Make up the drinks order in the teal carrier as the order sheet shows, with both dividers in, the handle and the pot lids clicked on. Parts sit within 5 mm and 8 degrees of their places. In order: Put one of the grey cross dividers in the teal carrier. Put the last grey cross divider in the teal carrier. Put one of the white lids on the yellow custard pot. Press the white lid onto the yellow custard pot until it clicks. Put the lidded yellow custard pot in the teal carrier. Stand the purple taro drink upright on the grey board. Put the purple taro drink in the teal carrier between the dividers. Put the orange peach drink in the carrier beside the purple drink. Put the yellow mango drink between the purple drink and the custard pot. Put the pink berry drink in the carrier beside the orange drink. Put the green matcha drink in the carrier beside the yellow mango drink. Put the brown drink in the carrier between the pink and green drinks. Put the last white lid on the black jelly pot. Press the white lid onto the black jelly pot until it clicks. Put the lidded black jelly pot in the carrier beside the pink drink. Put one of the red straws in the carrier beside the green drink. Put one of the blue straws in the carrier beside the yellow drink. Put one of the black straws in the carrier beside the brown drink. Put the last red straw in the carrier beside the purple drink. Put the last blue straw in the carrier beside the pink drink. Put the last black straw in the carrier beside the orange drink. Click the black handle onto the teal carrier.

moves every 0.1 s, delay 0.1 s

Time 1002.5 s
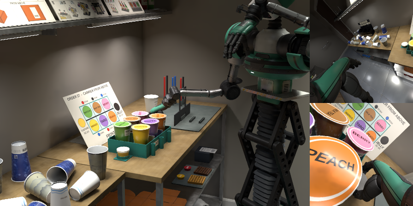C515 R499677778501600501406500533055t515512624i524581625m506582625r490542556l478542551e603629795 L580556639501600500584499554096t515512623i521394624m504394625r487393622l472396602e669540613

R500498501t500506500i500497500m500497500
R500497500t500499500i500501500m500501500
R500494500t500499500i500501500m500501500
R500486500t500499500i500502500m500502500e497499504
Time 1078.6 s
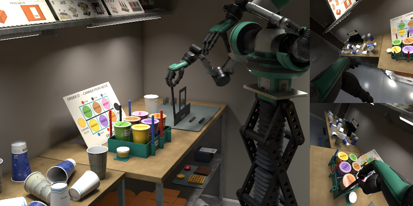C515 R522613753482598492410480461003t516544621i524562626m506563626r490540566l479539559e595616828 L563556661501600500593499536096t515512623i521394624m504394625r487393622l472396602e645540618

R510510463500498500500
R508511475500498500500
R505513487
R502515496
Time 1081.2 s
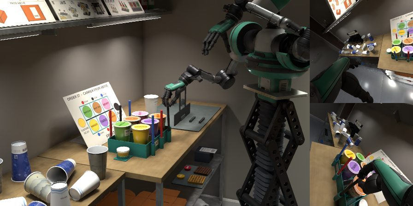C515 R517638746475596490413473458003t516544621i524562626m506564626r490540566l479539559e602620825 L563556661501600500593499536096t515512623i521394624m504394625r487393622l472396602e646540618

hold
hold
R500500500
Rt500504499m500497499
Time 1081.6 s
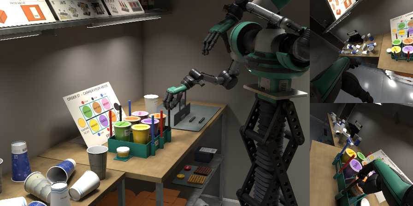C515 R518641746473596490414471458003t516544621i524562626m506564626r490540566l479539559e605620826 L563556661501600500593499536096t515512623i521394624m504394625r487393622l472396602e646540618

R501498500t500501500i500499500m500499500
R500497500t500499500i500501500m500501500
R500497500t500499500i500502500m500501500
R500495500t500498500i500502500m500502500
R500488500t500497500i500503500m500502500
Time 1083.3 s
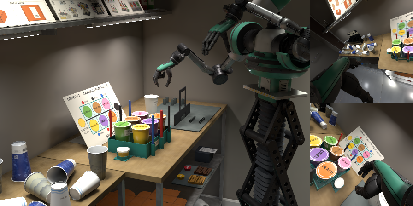C515 R508618789499600500400499502033t515523624i524571625m506571625r490540566l479539559e594613832 L563556661501600500593499536096t515512623i521394624m504394625r487393622l472396602e646540618

R517501559500514497500
R525502556501512502500
R531502554501510504500
R536504551501508505500
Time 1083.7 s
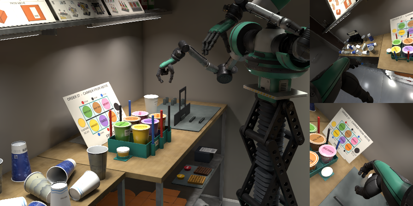C515 R516618814501600500402501521033t515523624i524571625m506571625r490540566l479539559e610615836 L563556662501600500593499536096t515512623i521394624m504394625r487393622l472396602e646540618

R540506547502507505500
R540508541502506504500
R536510534501504502500
R528513524
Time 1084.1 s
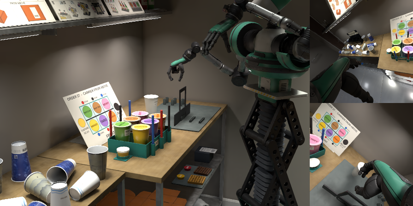C515 R530620831495600501405495530033t515523624i524571625m506571625r490540566l479539559e627618833 L563556661501600500593499536096t515512623i521394624m504394625r487393622l472396602e646540618

R520516516501501499500
R510518508
R503517503
R500512500
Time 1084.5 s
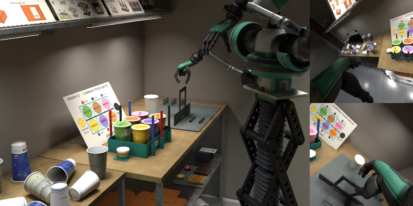C515 R539627838495600501405495531033t515523624i524571625m506571625r490540566l479539559e640618828 L563556661501600500593499536096t515512623i521394624m504394625r487393622l472396602e646540618

R500505500
hold
hold
R500500500
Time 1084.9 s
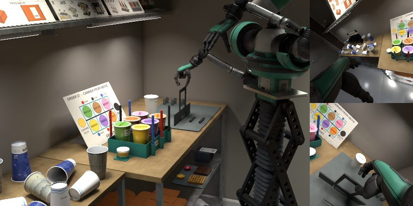C515 R539630838495600502405495531033t515523624i524571625m506571625r490540566l479539559e641618827 L563556661501600500593499536096t515512623i521394624m504394625r487393622l472396602e645540618

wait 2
R500508501499500500500t500505500i500496500m500495500
R500517503
R500520502t500505500i500496500m500495500
R500518501t500504500i500496500m500495500
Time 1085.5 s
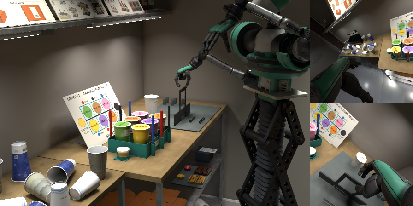C515 R539633839495600501405495531026t515527624i524568625m506567626r490540566l479539559e642619826 L563556661501600500593499536096t515512623i521394624m504394625r487393622l472396602e646540618

R501511500500501500500t500504500i500496500m500495500
R501504500t500504500i500496500m500494500
Rt500504500i500496500m500494500
Rt500504500i500496500m500494499
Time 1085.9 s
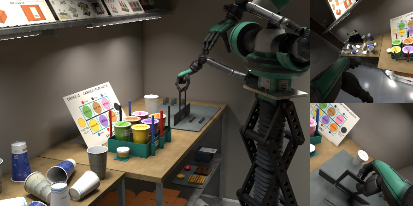C515 R540638839495600501405495532015t515532624i524563625m506561626r490540566l479539559e644619824 L563556661501600500593499536096t515512623i521394624m504394625r487393622l472396602e646540618

Rt500504500i500496500m500494499
Rt500504500i500496500m500495500
Rt500504500i500496500m500496500
Rt500500499i500496500m500501500
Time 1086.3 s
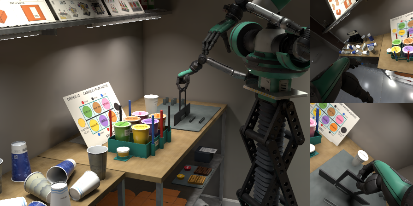C515 R540638839495600501405495532005t515536625i524558625m506553626r490540566l479539559e644619824 L563556661501600500593499536096t515512623i521394624m504394625r487393622l472396602e646540618

Rt500500499i500496500
Ri500495500
Ri500498500m500499500
Rt501508498i499498499m500496498r500500499
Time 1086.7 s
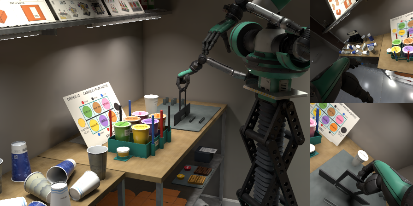C515 R540638839495600501405495532004t515535624i524554626m506554625r490540566l479539559e644619824 L563556661501600500593499536096t515512623i521394624m504394625r487393622l472396602e646540618

R500498500t502515495i498495497m500493496r500500497l500500497
R500490500t502519494i498493497m499492496
R499479500t502517494i498492497r500500497
R499469499r500500497l501501498
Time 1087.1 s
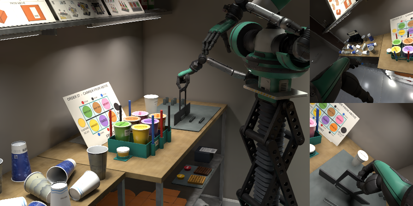C515 R540637839495600501405495532000t515538624i524554625m506553625r490540563l479539557e644619824 L563556661501600500593499536096t515512623i521394624m504394625r487393622l472396602e646540618

R495464498i498491496m500492496l501501498
R482462490r500500497l501501498e465495522
R467463482499500500500l500500498e450493526
R457468475499500501500t501516494i498492497r500501497l500500498
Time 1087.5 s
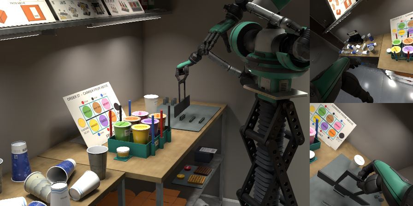C515 R536623837495600501405495532000t515538624i524554625m506553625r490540560l479540554e635618830 L563556661501600500593499536096t515512623i521394624m504394625r487393622l472396602e646540618

R452474470499500502500
R452478466498500503500l500501498
R455479463498501504500
R457481459498501505500r499501499
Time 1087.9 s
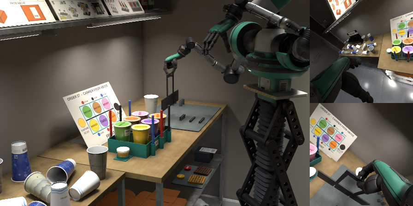C515 R517612825493600499406494532000t515538624i524554625m507553625r490541558l479541552e610614838 L563556661501600500593499536096t515512623i521394624m504394625r487393622l472396602e646540618

R459483456498500504500
R461485454498500503500
R464486451498500503500r500501499
R467487448498501502500
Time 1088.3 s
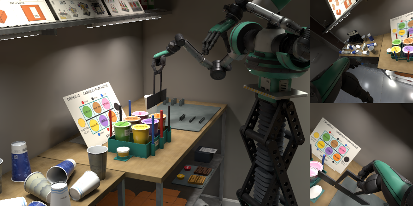C515 R497604805488599497406490534000t515538624i524554625m507553625r490541557l478541551e585606833 L563556661501600500593499536096t515512623i521394624m504394625r487393622l472396602e646540618

R470487445499501501500
R474487442500500500500
R477488439501500499500
R481489438501500498500
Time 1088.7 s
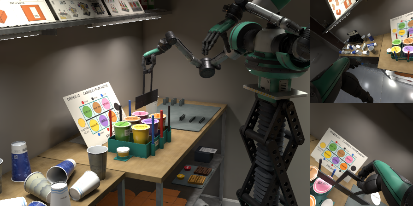C515 R485599783488599497407490535000t515538624i524554625m507553625r490542556l478541551e567600817 L563556661501600500593499536096t515512623i521394624m504394625r487393622l472396602e645540618

R485489437502500497500
R489491437502500497500
R492494439501500497500
R495498445501500498500
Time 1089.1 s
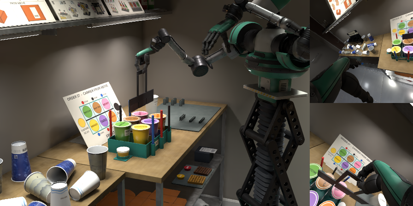C515 R480595760493600500407493535000t515538624i524554625m507553625r490542556l478541551e558595801 L563556661501600500593499536096t515512623i521394624m504394625r487393622l472396602e645540618

R498501453
R500505463500500500500
R501508473
R501511483500500500500
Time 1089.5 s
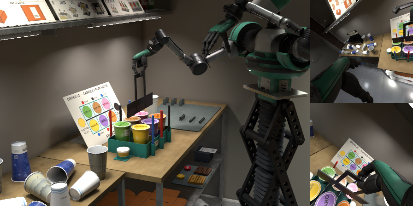C515 R478596739495600501407495536000t515538624i524554625m507553625r490542556l478541551e555590784 L563556661501600500593499536096t515512623i521394624m504394625r487393622l472396602e645540618

R501512491
R500510497
R500506499
R500503500
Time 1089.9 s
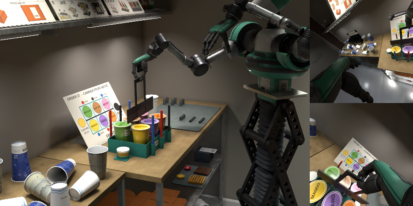C515 R478601735495600501407495536000t515538624i524554625m507553625r490542556l478541551e556592782 L563556661501600500593499536096t515512623i521394624m504394625r487393622l472396602e646540618

hold
hold
hold
hold
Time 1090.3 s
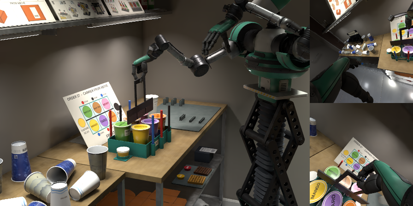C515 R478601735495600501407495536000t515538624i524554625m507553625r490542556l478541551e556592782 L563556661501600500593499536096t515512623i521394624m504394625r487393622l472396602e646540618

hold
hold
hold
hold
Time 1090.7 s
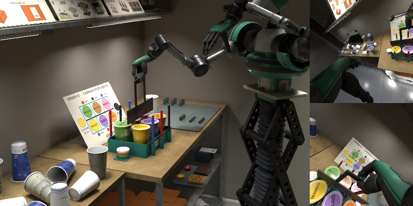C515 R478601735495600501407495536000t515538624i524554625m507553625r490542556l478541551e556592782 L563556661501600500593499536096t515512623i521394624m504394625r487393622l472396602e646540618

R501501499501502501500
R501503497502503501500
R501504497
R501503499
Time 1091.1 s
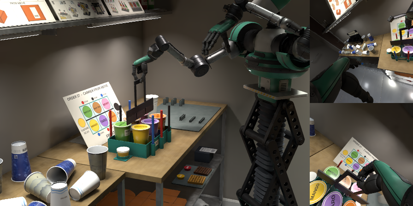C515 R479602734494600503408494538000t515538624i524554625m507553625r490542556l478541551e557592781 L563556661501600500593499536096t515512623i521394624m504394625r487393622l472396602e646540618

R500504500
R500507501
R501513500
R501516500
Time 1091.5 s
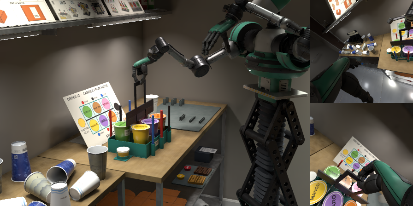C515 R479604734495600503408494538000t515538624i524554625m507553625r490542556l478541551e557593782 L563556661501600500593499536096t515512623i521394624m504394625r487393622l472396602e646540618

R500511500
hold
hold
hold
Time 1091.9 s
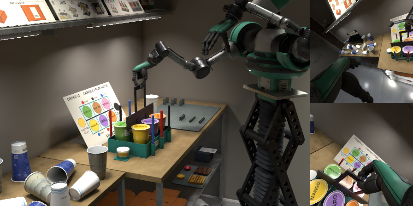C515 R479609734494600503408494538000t515538624i524554625m507553625r490542556l478541551e558595782 L563556661501600500593499536096t515512623i521394624m504394625r487393622l472396602e646540618

R501508500
R501517500
R500523500
R500522500
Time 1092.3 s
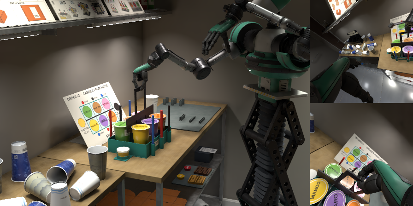C515 R479613734495600503408494538000t515538624i524554625m507553625r490542556l478541551e559596783 L563556661501600500593499536096t515512623i521394624m504394625r487393622l472396602e646540618

R501519500
R500515500e502504504
R500515500
R500515500
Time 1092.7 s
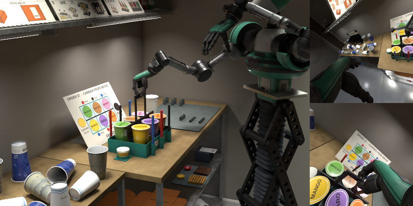C515 R479622734494600503408494538000t515538624i524554625m507553625r490542556l478541551e561600784 L563556661501600500593499536096t515512623i521394624m504394625r487393622l472396602e646540618

R501518500
R501521500
R501523500
R500522500
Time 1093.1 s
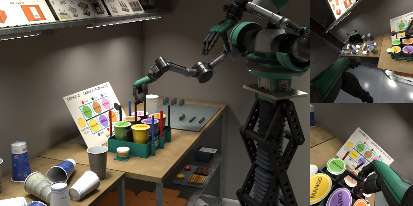C515 R479629734495600503408494538000t515538624i524554625m507553625r490542556l478541551e562602784 L563556661501600500593499536096t515512623i521394624m504394625r487393622l472396602e645540618

R500521500
R500517500
R501510500
hold
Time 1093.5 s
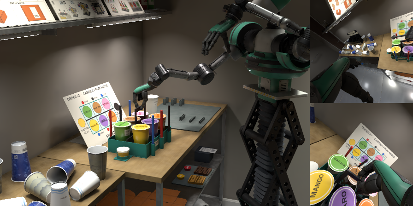C515 R479638734495600503408494538000t515538624i524554625m507553625r490542556l478541551e564604784 L563556661501600500593499536096t515512623i521394624m504394625r487393622l472396602e645540618

hold
R500500500
hold
Rt502518492i498491496m499490494r500501500
R500503500t503523490i497489495m499487493
R500506500t503524489i497488495
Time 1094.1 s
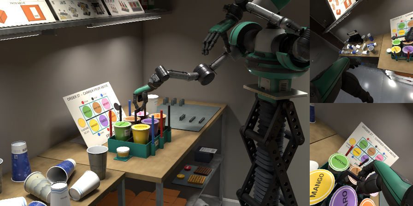C515 R479639734494600503408493538000t515538624i524553625m508552624r490543556l478541551e564604784 L563556661501600500593499536096t515512623i521394624m504394625r487393622l472396602e645540618

R501509500t503525489m497486493
R501512500
R500514500
R500516501m503488494
